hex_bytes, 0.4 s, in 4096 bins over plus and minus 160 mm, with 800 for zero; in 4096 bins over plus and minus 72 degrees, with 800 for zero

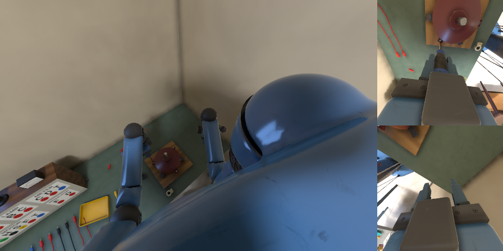R 96 750 417, 0 100 0, 4 0 100, 52. L -232 733 318, 0 100 0, 58 0 -82, 30. Base. Camera 951, 0 83 56, 100 0 0

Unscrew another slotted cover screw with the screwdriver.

8008008008008008007387FB80884D8007FF797C92800800800
